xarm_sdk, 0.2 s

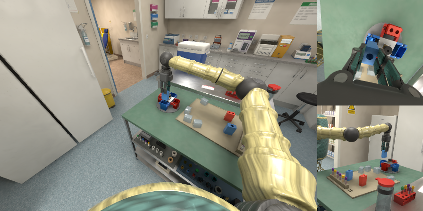R 819 -210 204, 0 -1 -100, 69 -72 0, 32. Base. Head -12 40. Camera 134 -18 639, 75 -15 -64, -20 -98 0
arm.set_servo_cartesian([818.5, -210.3, 203.8, 179.8, 0.5, 43.6])
arm.set_gripper_position(246)
base.move(0.0, 0.0, 0.0)
head.move(-11.5, 39.8)

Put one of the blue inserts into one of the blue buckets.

arm.set_servo_cartesian([819.1, -205.2, 194.6, 180.1, 0.2, 44.0])
arm.set_gripper_position(126)
base.move(-0.2, 0.0, 0.0)
head.move(-11.4, 39.8)
